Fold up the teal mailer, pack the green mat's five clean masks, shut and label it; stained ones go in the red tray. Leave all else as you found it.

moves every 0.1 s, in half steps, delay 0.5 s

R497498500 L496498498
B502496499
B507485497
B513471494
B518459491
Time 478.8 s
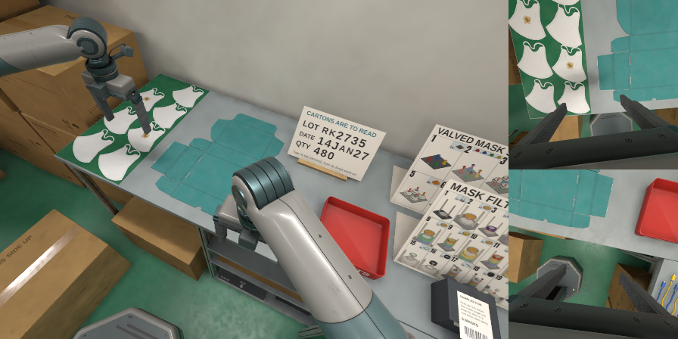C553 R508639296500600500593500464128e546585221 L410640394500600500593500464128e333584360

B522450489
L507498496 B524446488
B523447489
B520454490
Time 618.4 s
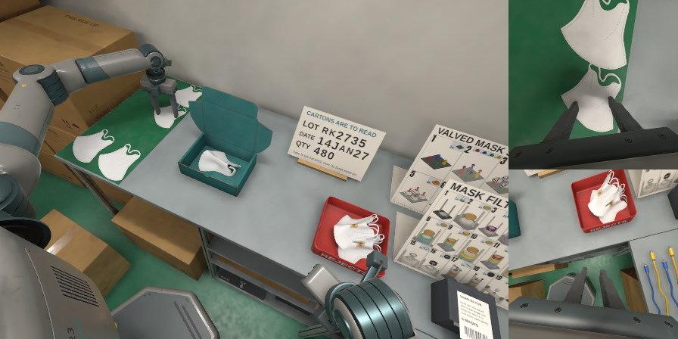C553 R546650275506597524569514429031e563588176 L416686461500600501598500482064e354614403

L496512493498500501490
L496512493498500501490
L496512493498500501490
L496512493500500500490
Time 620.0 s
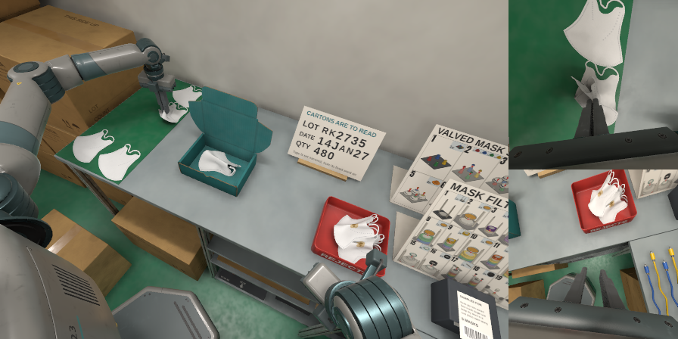C553 R546650275506597524569514429031e563589176 L416676460500600501598500482003e352610403

hold
hold
hold
hold
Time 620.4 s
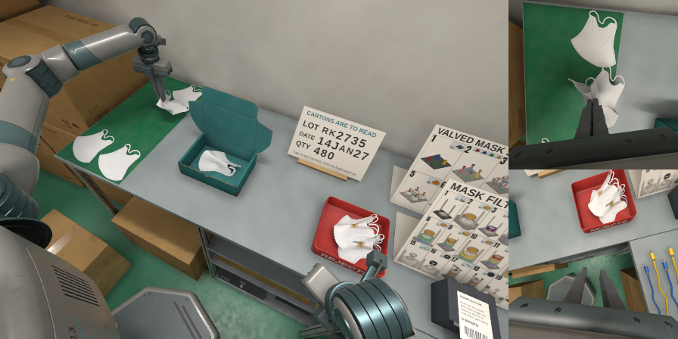C553 R546650275506597524569514429031e563589176 L416664460500600501598500481002e353607403

L502498496
L503498495
hold
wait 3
L496462470503512500500
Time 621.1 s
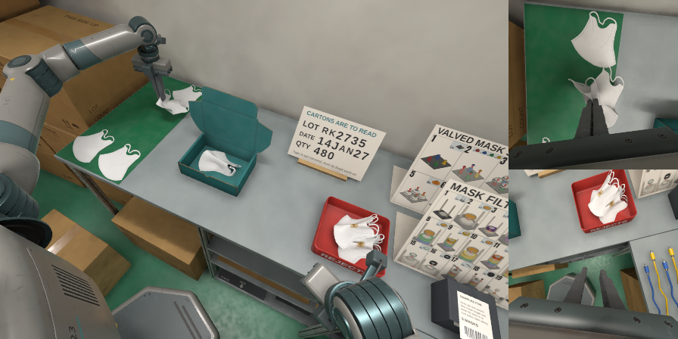C553 R546650275506597524569514429031e563589176 L416664460500600501598500482002e353607403

L491428440506524501500
L486410408507536499500
L482416388507544499500
L482438378506548501500
L482456375507550502500
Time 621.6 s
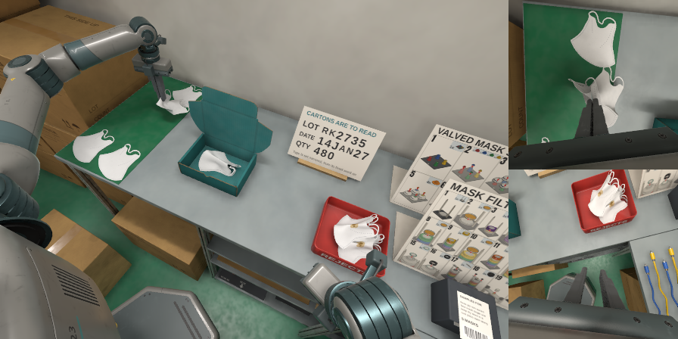C553 R546650275506597524569514429031e563589176 L416663459500600501598500481002e352607403

L483472373507552502500
L485478372507552502500
L486482374504552502500
L493484379501552502500
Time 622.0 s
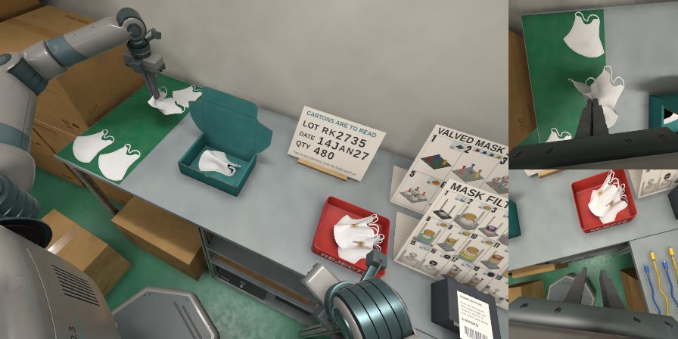C553 R546650275506597524569514429031e563589176 L415652446501600505593501463002e345605400

L506486391493550504500
L522490407485548504500
L546492423481548505500
L567496434483550504500e566492533
